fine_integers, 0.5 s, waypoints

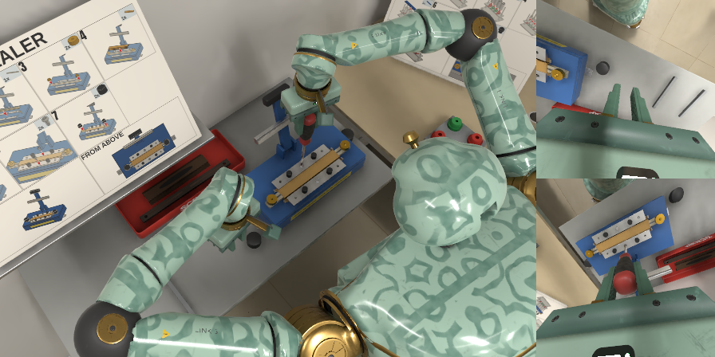R 465 -19 233, 0 0 -100, 10 100 0, 29. L 359 231 142, 0 0 -100, -28 96 0, 19. Base. Camera 1 392 1096, 41 -27 -87, -55 -83 1
46543,-1862,23282,1530,31330,32,2864,35868,23087,14168,4436,-31100,-40,1936,0,0,0

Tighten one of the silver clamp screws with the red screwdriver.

46543,-1862,22882,16183,26858,-71,44,35832,23078,14168,4435,-31096,-39,1936,5,-12,-2
